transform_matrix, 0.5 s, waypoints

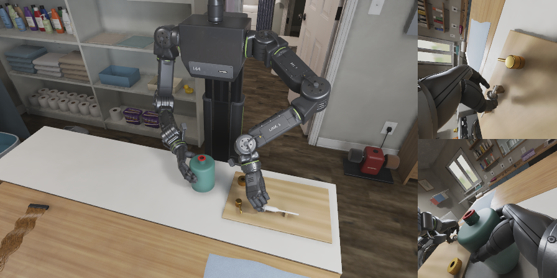R 515 84 78, 11 96 -24, 99 -11 0, 81, tips 12 -9 103, 18 94 102, 3 89 105, -11 89 102, -24 85 87. L 578 314 40, -2 54 -84, -100 -2 0, 17, tips 13 -19 104, 13 -60 105, 5 -36 62, -8 -34 56, -18 -33 50. Base. Camera 1162 325 755, -75 -24 -62, -30 95 -1
right matrix: 0.025 0.993 0.111 0.515 0.240 -0.114 0.964 0.084 0.970 0.002 -0.242 0.078; gripper: 0.081; thumb: 0.012 -0.009 0.103; index: 0.018 0.094 0.102; middle: 0.003 0.089 0.105; ring: -0.011 0.089 0.102; little: -0.024 0.085 0.087
left matrix: 0.017 -1.000 -0.016 0.578 -0.838 -0.023 0.544 0.314 -0.545 0.004 -0.839 0.040; gripper: 0.017; thumb: 0.013 -0.019 0.104; index: 0.013 -0.060 0.105; middle: 0.005 -0.036 0.062; ring: -0.008 -0.034 0.056; little: -0.018 -0.033 0.050
base: 0.000 0.000 0.000

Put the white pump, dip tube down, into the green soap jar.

right matrix: 0.026 0.994 0.108 0.514 0.241 -0.111 0.964 0.084 0.970 0.001 -0.243 0.078; gripper: 0.073; thumb: 0.012 0.001 0.105; index: 0.018 0.088 0.105; middle: 0.003 0.086 0.106; ring: -0.010 0.087 0.102; little: -0.024 0.086 0.087
left matrix: 0.010 -1.000 -0.009 0.578 -0.839 -0.013 0.544 0.316 -0.544 0.003 -0.839 0.032; gripper: 0.013; thumb: 0.013 -0.023 0.104; index: 0.013 -0.056 0.106; middle: 0.005 -0.037 0.063; ring: -0.008 -0.034 0.055; little: -0.017 -0.033 0.050
